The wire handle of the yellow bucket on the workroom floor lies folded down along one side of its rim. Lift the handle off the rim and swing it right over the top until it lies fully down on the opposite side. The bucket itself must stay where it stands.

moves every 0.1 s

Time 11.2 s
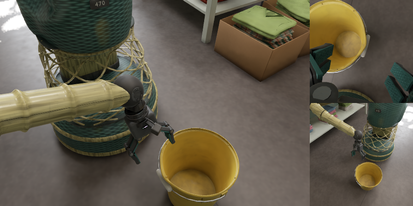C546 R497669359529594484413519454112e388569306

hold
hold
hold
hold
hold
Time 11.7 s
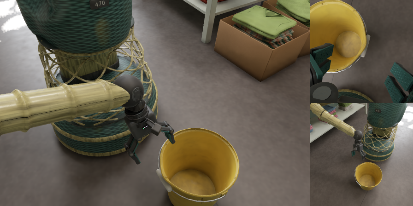C546 R497669359529594484413519454112e388569306

done
